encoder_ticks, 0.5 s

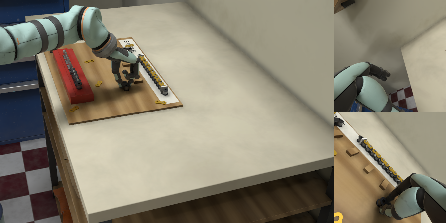R joints -3 71 8 97 70 -65 51, 438 -566 850, 0 0 -100, 92 -40 0, 0, tips 13 30 105, 13 49 106, 5 37 62. L joints 131 36 -82 95 121 -102 119, 465 -56 1175, 0 0 -100, -100 0 0, 81, tips 13 10 103, 18 -89 104, 3 -90 105. Torso joints 227. Camera -212 -1378 1426, 59 60 -54, 73 -69 4
2010,2857,2135,3154,2840,1305,2630,0,13,30,105,13,49,106,5,37,62,3544,2462,1111,3126,3420,885,3404,81,13,10,103,18,-89,104,3,-90,105,227

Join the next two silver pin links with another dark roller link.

1958,2876,2186,3248,2852,1249,2708,0,14,38,103,14,42,104,5,37,57,3542,2463,1110,3128,3419,886,3405,81,13,10,103,18,-89,104,3,-90,105,228
